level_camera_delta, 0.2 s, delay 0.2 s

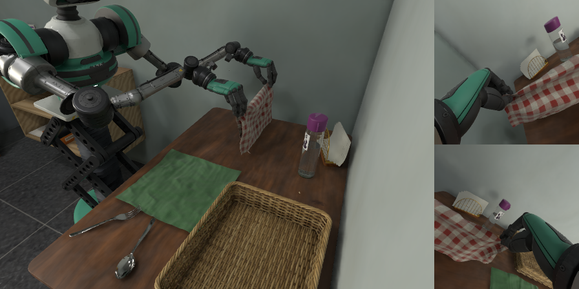R 73 393 793, 40 89 -21, 78 -45 -43, 0, tips 15 42 124, 23 51 126, 9 51 127, -12 47 122, -28 49 109. L 213 397 1049, 39 90 -22, -79 44 43, 0, tips 15 -38 124, 22 -51 126, 3 -50 125, -13 -47 122, -28 -49 109. Base. Camera 589, -1 55 83, 100 2 0

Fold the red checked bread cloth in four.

R503495498499500498500t504537480i495476488m497488493r500500500l500500500 L503496499499500498500t505463480i497524488m502509495r500500500l500499501 B500500500
